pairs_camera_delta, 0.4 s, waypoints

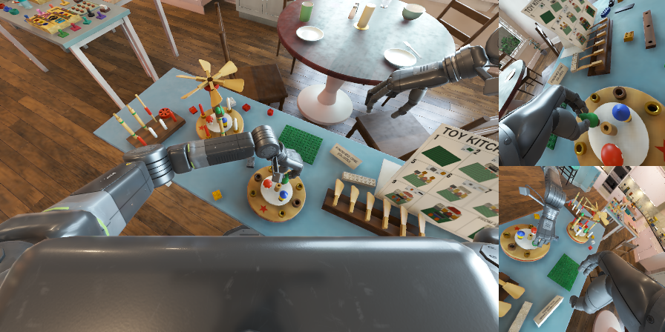R 379 -158 505, 0 46 89, -91 -37 20, 51, tips 15 14 124, 24 79 125, 6 80 125, -10 40 66, -21 39 60. L 140 35 667, -4 51 86, -99 10 -10, 10, tips 16 -34 123, 23 -59 125, 6 -59 124, -10 -40 63, -21 -39 57. Base. Head 0 62. Camera 706, 0 -47 -88

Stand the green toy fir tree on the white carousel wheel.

R: position x=-1 y=+1 z=-1 rotation rx=-0.2 ry=+0.3 rz=+0.3 grip=+1 thumb thumb_x=+0 thumb_y=+0 thumb_z=+0 index index_x=+0 index_y=+0 index_z=+0 ring ring_x=+0 ring_y=-1 ring_z=-1 little little_x=+0 little_y=+0 little_z=+0 | L: position x=-14 y=+16 z=+14 rotation rx=+7.7 ry=+6.7 rz=-4.0 grip=-10 thumb thumb_x=+2 thumb_y=-21 thumb_z=-8 index index_x=-2 index_y=+10 index_z=-4 middle middle_x=-1 middle_y=+10 middle_z=-5 ring ring_x=+0 ring_y=+0 ring_z=-5 little little_x=+0 little_y=+0 little_z=-4 | base forward=+0 left=+0 turn_left=+0.0 | head pan=+0.1 tilt=-0.4
